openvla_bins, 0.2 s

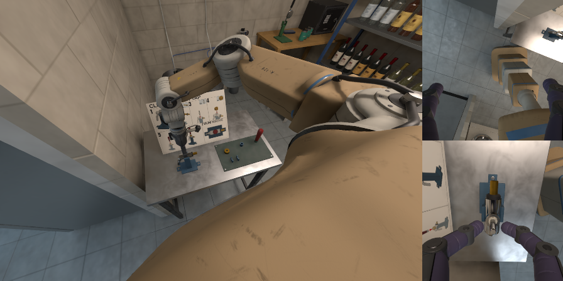R -125 45 655, 0 59 80, 30 77 -57, 22, tips 0 -20 146, 0 19 146. L -401 25 131, 0 58 81, 76 -52 38, 126, tips 0 75 146, 0 -74 147. Base. Head -40 54. Camera 735, 0 -58 -81

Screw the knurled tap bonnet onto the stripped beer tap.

128 128 128 128 128 128 47 128 128 128 128 128 128 128 128 128 128 128 128 255 128 128 128 128 128 128 128 128 128 128 128
